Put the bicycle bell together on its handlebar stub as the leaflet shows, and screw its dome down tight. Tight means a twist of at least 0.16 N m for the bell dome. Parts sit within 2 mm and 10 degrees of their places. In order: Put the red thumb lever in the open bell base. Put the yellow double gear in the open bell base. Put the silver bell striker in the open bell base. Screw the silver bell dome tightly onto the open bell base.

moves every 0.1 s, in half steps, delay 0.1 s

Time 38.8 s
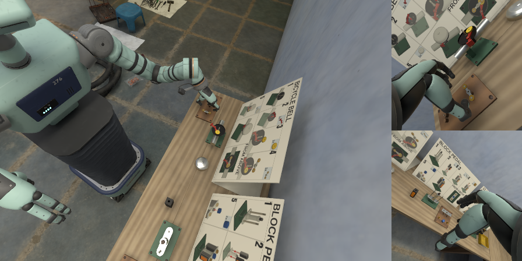C562 R433600266500600500584500445081t513490603i518589604m503590605e355582239 L524673374501600500410501544035t512493594i512428594m506464563e462675425

Lt501503505i501495506m499499510
Lt502509509i503489510m498488529
Lt503514509i504486508m498463540
Lt500513505i505489504m499451532
Lm500458515
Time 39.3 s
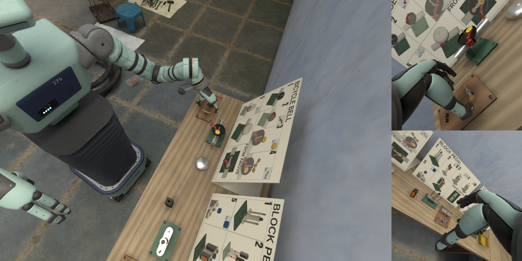C562 R433600266500600500584500445081t513490603i518589604m503590605e355582239 L524673374501600500410501544063t515504603i515414604m503445598e462675424

Lt498503500m500479501
Lt499502500m500490499
hold
Lm500497500
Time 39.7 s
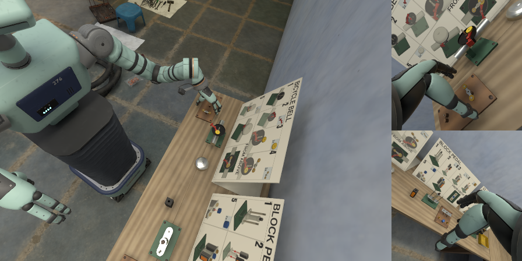C562 R433600266500600500584500445081t513490603i518589604m503590605e355582239 L524673374501600500410501544081t513510603i518411604m503412605e462675424

hold
L498502500t500495501i500505501m500507500
L498510500500502502500t500489501i500511501m500512500
L496514502t500488501i500512501m500513500
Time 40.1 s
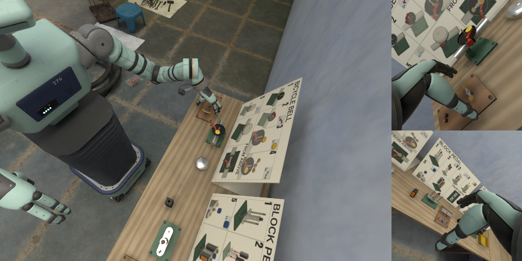C562 R433600266500600500584500445081t513490603i518589604m503590605e355582239 L524674374500600500410500544077t513506604i518416605m503416605e462676425

L496514502t500488500i500512500m500512500
L498514500t500496500i500501500m500501500
L498516500i500500499m500501500
L498510500t500498500i499500500m500501500
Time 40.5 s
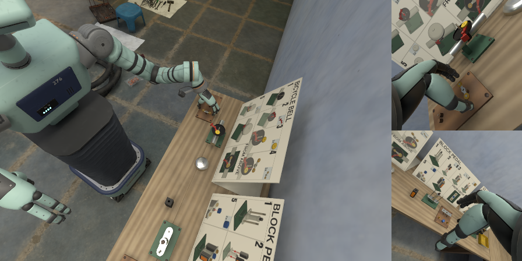C562 R433600266500600500584500445081t513490603i518589604m503590605e355582239 L523678374500600500410500544060t513497605i518424605m503424605e460677425

L498502502t500495500i500503500m500503500
Lt500498500m500502500
Lt500498500i500503500
Lt500497500i500503500m500502500
Lt500496500i500504500m500505500
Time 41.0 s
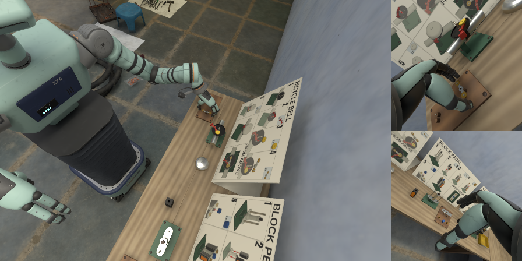C562 R433600266500600500584500445081t513490603i518589604m503590605e355582239 L523679374500600500410500544053t513493605i518428605m503427605e459678425

Lt500496500i500505500
Lt500496500i500505500m500505500
Lt500496500i500505500m500505500
Lt500496500i500505500m500505500
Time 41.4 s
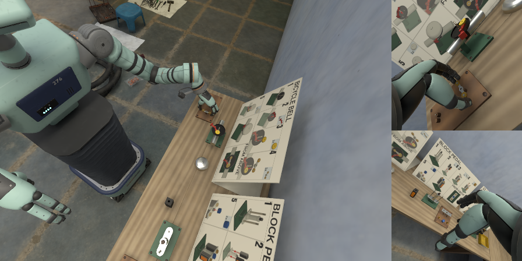C562 R433600266500600500584500445081t513490603i518589604m503590605e355582239 L523679374500600500410500544043t513489605i518433605m504433605e459678425

Lt500496500i500505500m500505500
Lt499500500i500505500m500505500
Lt500499500i500501500m500501500
Lt500496500i500501500
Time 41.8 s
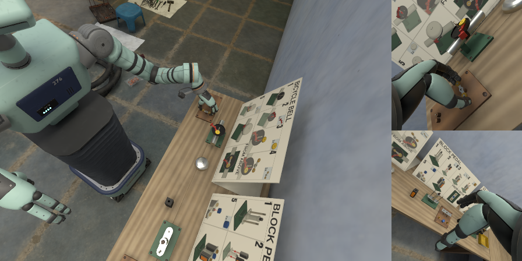C562 R433600266500600500584500445081t513490603i518589604m503590605e355582239 L523679374500600500410500544039t513488605i518437606m503436605e459678425

L498492500
L498480502t500495499i500502499
L500470502m500502499
L498466500e517488487
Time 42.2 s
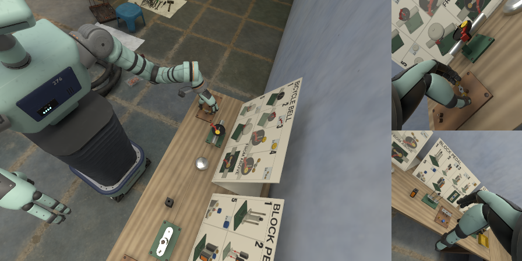C562 R433600266500600500584500445081t513490603i518589604m503590605e355582239 L524676374500600500410500544038t513486604i518437605m503435605e461676425

L498472500m500503499
hold
hold
hold
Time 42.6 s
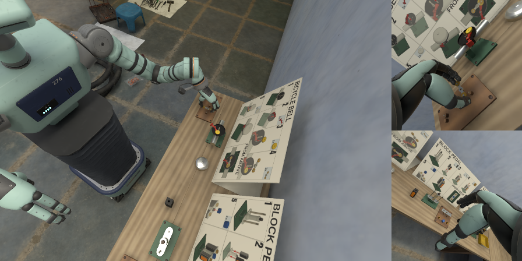C562 R433600266500600500584500445081t513490603i518589604m503590605e355582239 L524672374500600500410500544038t513487604i518438605m503435605e463675424

L501482492500520500500
L504470480500542500500
L506466476500550500500
L508466475500552500500e531472482
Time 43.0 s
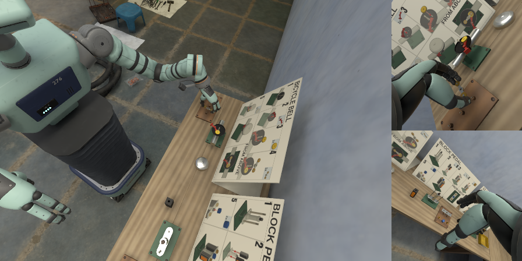C562 R433600266500600500584500445081t513490603i518589604m503590605e355582239 L525668370500600500424500565038t513487604i518438605m503435605e467671424

L508468473500552500500e532472474
L508472471500552500500e532470472
L509474469500552500500e533470468
L509476467500550500500e531468464
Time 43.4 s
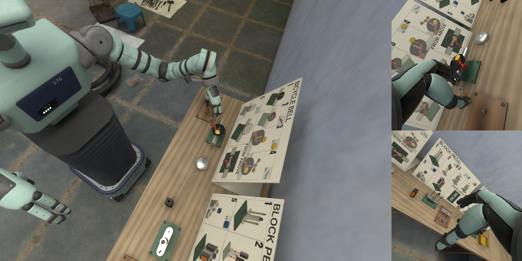C562 R433600266500600500584500445081t513490603i518589604m503590605e355582239 L527662364499600501456499590038t513487604i518438605m503435605e474664418

L509480467500550500500e529466462
L509482465500552500500e527464458
L511486463498552500500e526462452
L511488463498550500500e524460450
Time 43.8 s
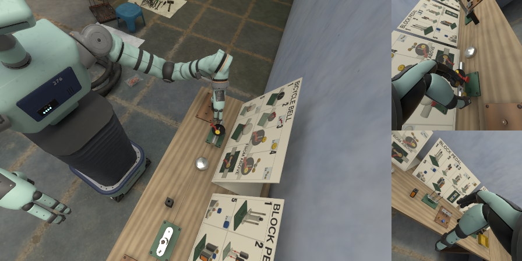C562 R433600266500600500584500445081t513490603i518589604m503590605e355582239 L530659356499600500495500600038t513487604i518438605m503435605e481656410

L509490463500550498500e522456446
L509492463500552498500
L511494463500550500500
L509496467500544500500
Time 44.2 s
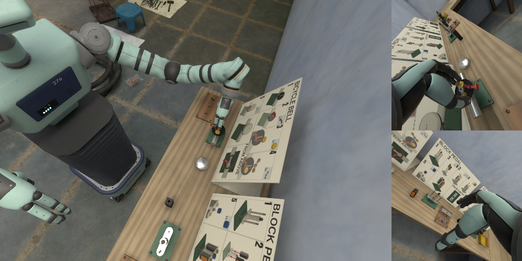C562 R433600266500600500584500445081t513490603i518589604m503590605e355582239 L533658347499600500534500594038t513487604i518438605m503435605e485645398

L504496480500526498500
hold
hold
hold
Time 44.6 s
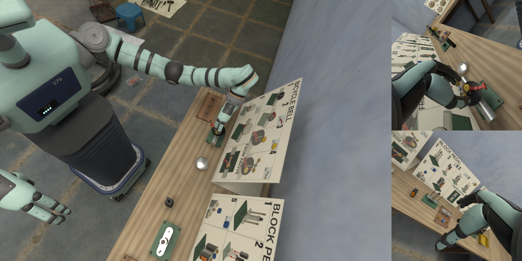C562 R433600266500600500584500445081t513490603i518589604m503590605e355582239 L533658344500600500544500590038t513487604i518438605m503435605e486641394

hold
hold
L496502502
L494508502500502500500
L496508502
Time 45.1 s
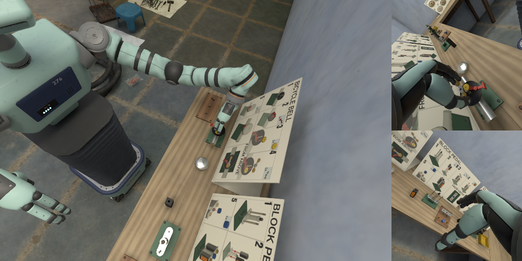C562 R433600266500600500584500445081t513490603i518589604m503590605e355582239 L533659344500600500544500590038t513487604i518438605m503435605e486642394

L498506502
L498504502
L496504502
L496506502
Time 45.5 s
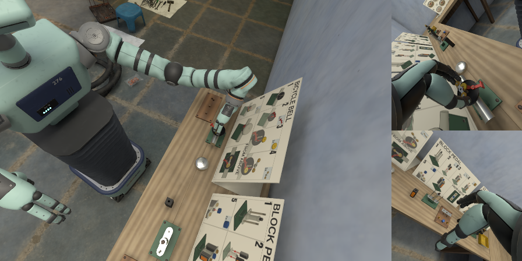C562 R433600266500600500584500445081t513490603i518589604m503590605e355582239 L533661344500600500545500589038t513487604i518438605m503435605e486643394

L498508502
L498508502
L496508502t501497500
Lt500499500i500501500m500501500
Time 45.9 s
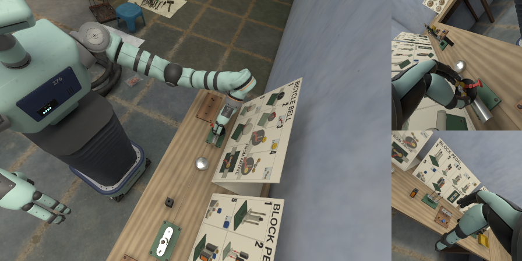C562 R433600266500600500584500445081t513490603i518589604m503590605e355582239 L533664344500600500545500589038t513487604i518438605m503435605e485644394

Lt500501500i500499500m500499500
Lt500501500i500498500m500498500
L498494502t500502500i500497500m500498500
L498482502t500503500i500497500m500497500
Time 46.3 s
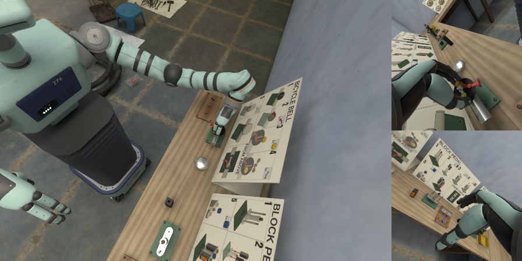C562 R433600266500600500584500445081t513490603i518589604m503590605e355582239 L533664344500600500545500589040t513488604i518436605m503434605e485644394

L496470502t500506500i500493500m500494500
L496466502t500505500
L498468502t500503500i500495500
L498478502
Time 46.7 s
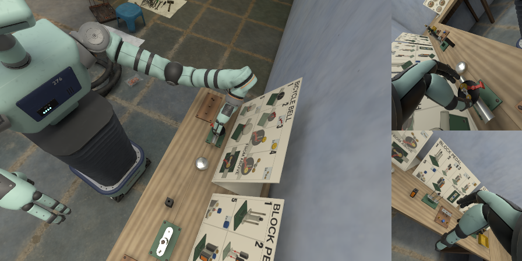C562 R433600266500600500584500445081t513490603i518589604m503590605e355582239 L533659344500600500545500589051t513493604i518430605m503429605e486641394

hold
hold
hold
L487498485500480498500t500505500i500495500m500496500
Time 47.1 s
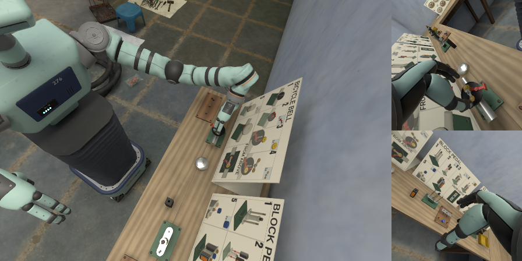C562 R433600266500600500584500445081t513490603i518589604m503590605e355582239 L533657344500600500545500589053t513493604i518429605m503428605e487640394

L479500466500460498500t500510500i500490500m500490500
L473502456498450500500
L474504452498448500500
L474508452498448500500
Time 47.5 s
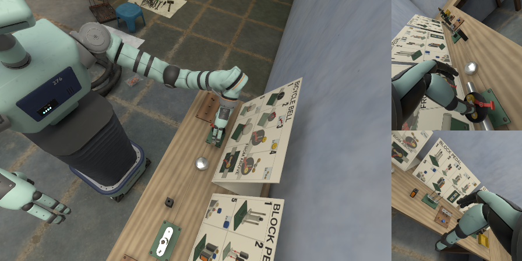C562 R433600266500600500584500445081t513490603i518589604m503590605e355582239 L529658335500600501511499599071t513503604i518419605m503419605e483650395

L474510454498446500500e475542482
L475514456498448500500
L475518456498448500500
L475522458498448500500
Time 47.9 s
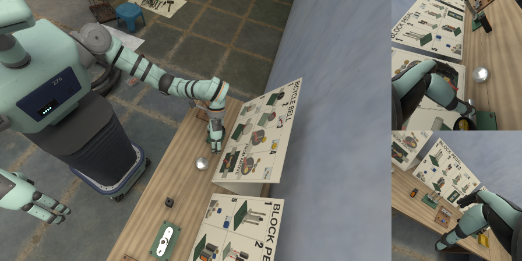C562 R433600266500600500584500445081t513490603i518589604m503590605e355582239 L524662325500600500471500596072t513503604i518419605m503418605e478658392

L477526460500448500500
L479530462500446498500
L481534466498448498500
L484534473498452500500
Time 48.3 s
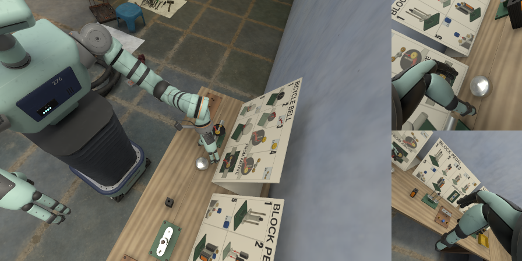C562 R433600266500600500584500445081t513490603i518589604m503590605e355582239 L519670316500600500435500576072t513503604i518419605m503418605e472664387

L486530477500458500500
L491518487500476498500
L496504498500492498500
hold
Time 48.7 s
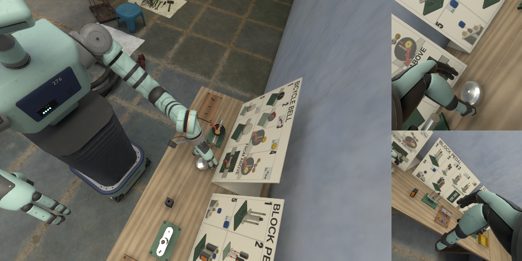C562 R433600266500600500584500445081t513490603i518589604m503590605e355582239 L518674313500600500421500562072t513503604i518419605m503418605e469667384

hold
hold
L498508502
L498520504
L500524504
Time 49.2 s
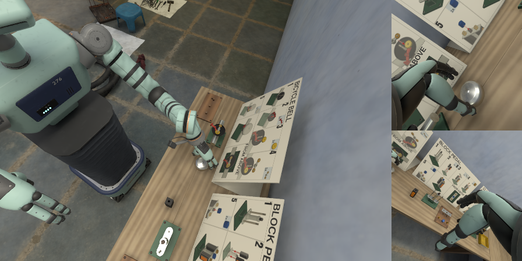C562 R433600266500600500584500445081t513490603i518589604m503590605e355582239 L517676313501600501421500562072t513503604i518419605m503418605e468668384

L500524502500500502500
L498524502
L498522502498502500500
L498512502
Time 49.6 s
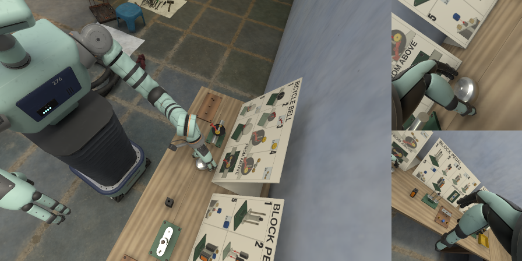C562 R433600266500600500584500445081t513490603i518589604m503590605e355582239 L518681313500600501421499562072t513503604i518419605m503418605e467669386

hold
hold
Lt500496500i500505500m500503500
Lt500494500i500507500m500505500
Lt500494500i500507500m500505500
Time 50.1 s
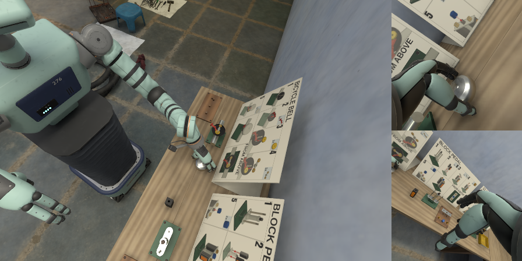C562 R433600266500600500584500445081t513490603i518589604m503590605e355582239 L517683313500600500422500562069t513502604i518421605m503419605e467670387

Lt500494500i500507500m500505500
Lt500494500i500506500m500505500
Lt500494500i500506500m500505500
Lt500499500i500501500m500505500
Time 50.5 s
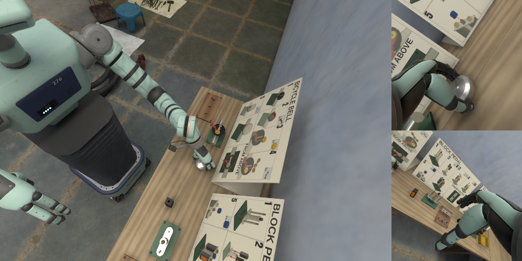C562 R433600266500600500584500445081t513490603i518589604m503590605e355582239 L517683313500600500422500562056t513495604i518428605m503426605e467670387

Lm500505500
Lm500505500
Lt500497500i499502500m501500500
Lt500491500i499506500m500501500
Lt500485500i499509500m500502500
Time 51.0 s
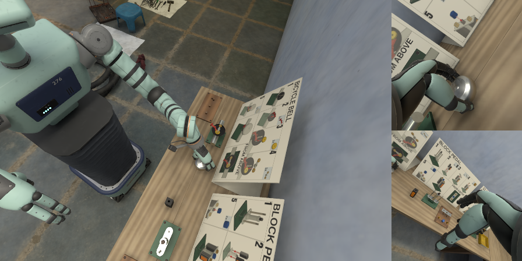C562 R433600266500600500584500445081t513490603i518589604m503590605e355582239 L517683313500600500422500562054t513496604i518429605m503429605e467670387

Lt501484499i500510499m500504499
L500486502t501484499m500505499
L500474502i500510499
L498468502
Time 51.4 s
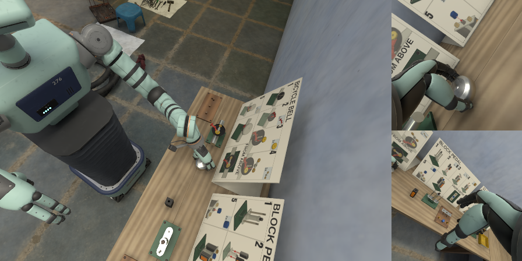C562 R433600266500600500584500445081t513490603i518589604m503590605e355582239 L518682313500600500422500562052t513494604i518430605m503429605e467669386

L498466502
L498476502
hold
hold
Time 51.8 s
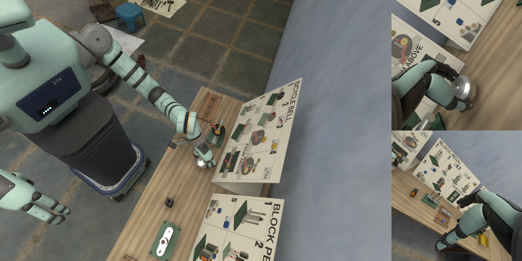C562 R433600266500600500584500445081t513490603i518589604m503590605e355582239 L517677313500600500422500562052t513494604i518430605m503429605e468668385

hold
L502476506500482500500
L503452510500464500500
L507440517500454500500
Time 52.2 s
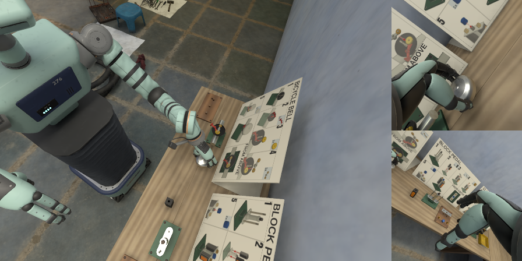C562 R433600266500600500584500445081t513490603i518589604m503590605e355582239 L518672314500600500414500551052t513494604i518430605m503429605e468667381

L510438525500450500500
L515442535500446500500e503476464
L519448542500446500500e506474470
L524456550502446498500e500476470
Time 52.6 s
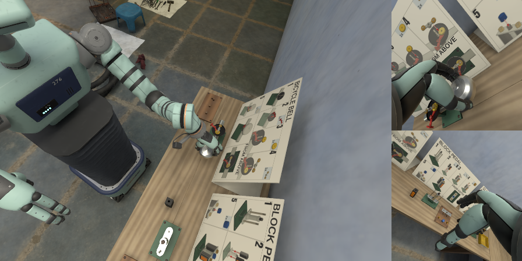C562 R433600266500600500584500445081t513490603i518589604m503590605e355582239 L522661320499600499401499515052t513494604i518430605m503429605e467663373

L528462554502446498500e498478472
L527472558502446500500e500480476
L527482560502446500500e498484478
L529490561502446498500
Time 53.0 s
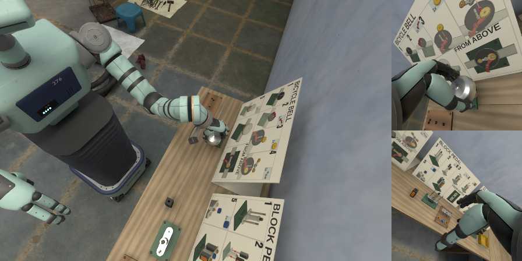C562 R433600266500600500584500445081t513490603i518589604m503590605e355582239 L528655332499600499403499475052t513494604i518430605m503429605e466659368

L529500559502448498500
L526510552500452498500
L519516540500460498500
L508510523502478498500
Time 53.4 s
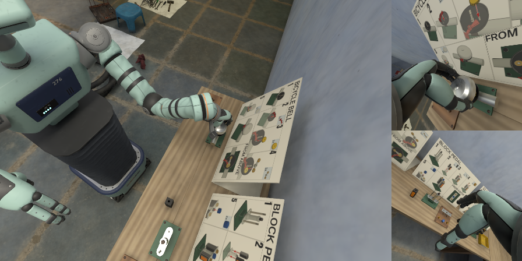C562 R433600266500600500584500445081t513490603i518589604m503590605e355582239 L534657343500600499418499443052t513494604i518430605m503429605e466657366

hold
L498498504500498500500
hold
hold
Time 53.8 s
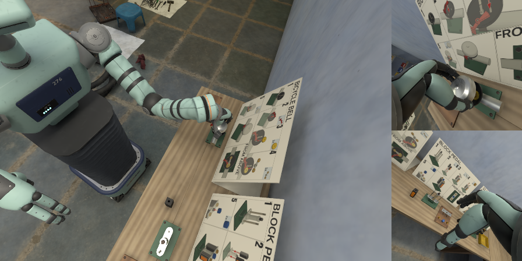C562 R433600266500600500584500445081t513490603i518589604m503590605e355582239 L534658344500600500420500440052t513494604i518430605m503429605e466657366

L500504502
L500514502
L498518502500502500500
L498516502
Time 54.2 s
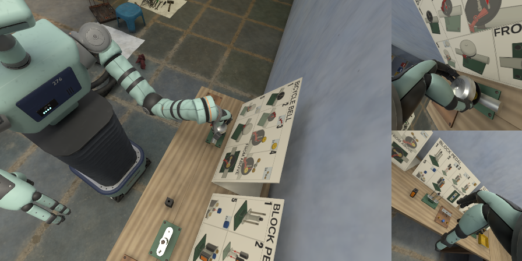C562 R433600266500600500584500445081t513490603i518589604m503590605e355582239 L534661344500600500420500441052t513494604i518430605m503429605e466659367

L498510502
L498508502
L498506502
L500502502
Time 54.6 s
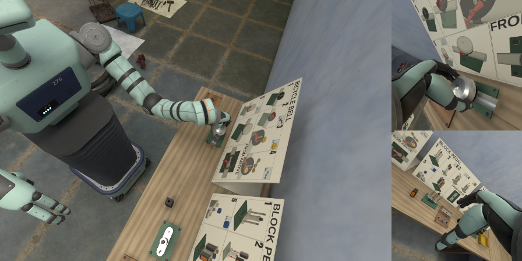C562 R433600266500600500584500445081t513490603i518589604m503590605e355582239 L534664344500600500419500441051t513493604i518429605m503429605e466660368

L498500502
hold
hold
L498498502500546500500e516518549
L498498502500590500500
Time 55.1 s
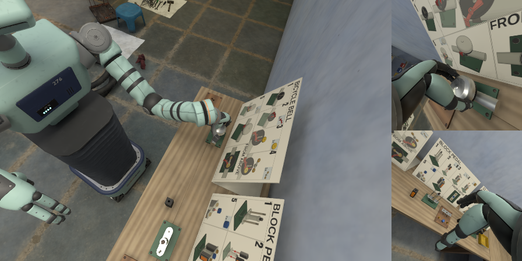C562 R433600266500600500584500445081t513490603i518589604m503590605e355582239 L534664344500600500417500445051t513493604i518429605m503429605e467662373

L498498504500606500500
L500498504500602500500t500490500i499508500m501504500e534510601
L500498502500566500500t500496500i500503500m500501500
L502496496t499500500i500499500m500499500
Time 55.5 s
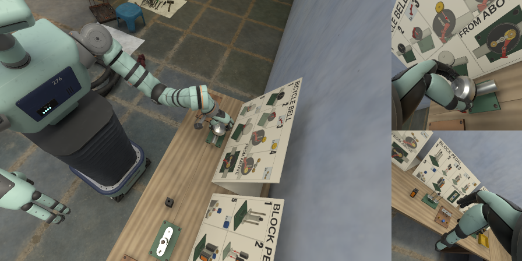C562 R432600266500600500584500445081t513490603i518589604m503590605e355582239 L534664344501600501401501514052t514494605i518430605m503429605e472666391

L515496459498500502500t499501500i500498500m500498500
L525494434498490500500t499500500i500497500m500497500
L515492489500486498500t501498500i500496500m500496500
L499494562500486500500i500496500
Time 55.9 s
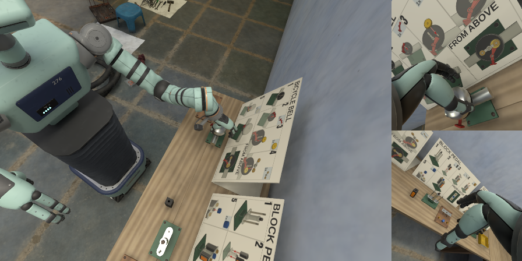C562 R433600266500600500584500445081t513490603i518589604m503590605e355582239 L538664335500600501401500514057t513497604i518428605m503427605e474661387

L504496599498486500500t499501500
L512496599498486500500t492496500e500514552
L475500564500486500500t491491501e482526519
L431502515502486500500
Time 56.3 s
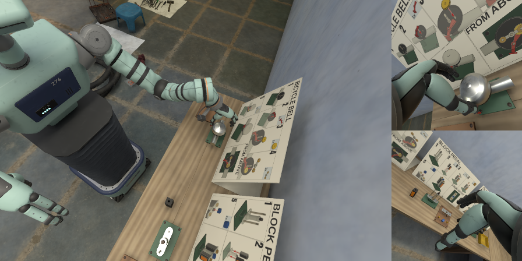C562 R432599266500600500584500445081t513490603i518589604m503590605e355582239 L537663353500600499400500503062t513499604i518424605m503425605e471667394

L451498458502486500500t500499500
L493494417502486500500
L500494402500486500500
L496494405500488500500i502508501m501501500e508460444
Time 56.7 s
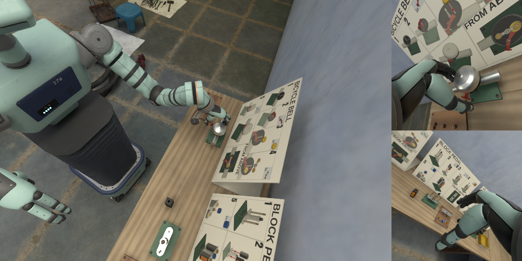C562 R433600266500600500584500445081t513490603i518589604m503590605e355582239 L531664343500600500400500492066t512497604i517418604m502420605e468666381

L530494446500488500500i501506501m502509500
L568494501498488498500i500502500m501506500
L540496551498488498500m500501500
L491498584498486498500i499499500
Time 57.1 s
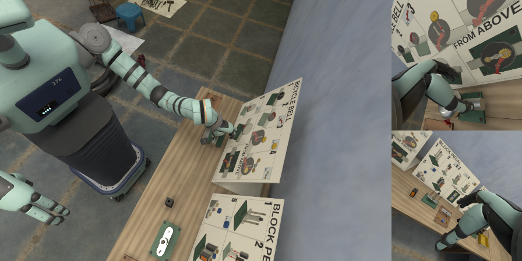C562 R432600265500600500584500445081t513490603i518589604m503590605e355582239 L539663336500600501402500483059t512497604i518425605m504425605e473659380

L478498599498486500500
L482496597500486500500i500499500
L458498551502486500500t492491500
L430502492502486500500t498496500e450528454
